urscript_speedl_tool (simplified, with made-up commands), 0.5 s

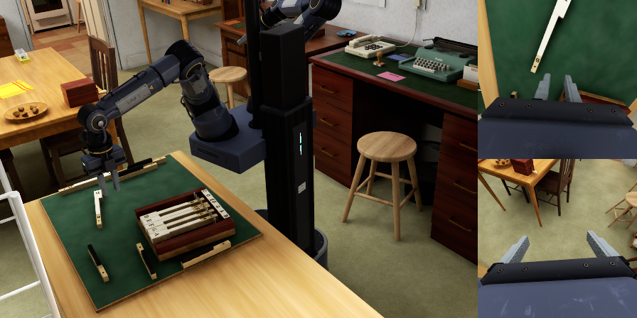R -17 597 2202, -68 59 44, 49 -9 87, 110. L -435 739 1226, 0 100 0, 78 0 62, 26. Base. Camera 844, -4 48 88, 100 9 0

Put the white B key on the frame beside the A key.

right: speedl(in_tool([0.000, 0.000, 0.001, 0.00, 0.00, 0.00]), a=5)
right: rq_move(0)
left: speedl(in_tool([0.067, -0.064, 0.022, -0.01, 0.00, 0.61]), a=5)
left: rq_move(194)
set_base([0.000, 0.000, 0.000])
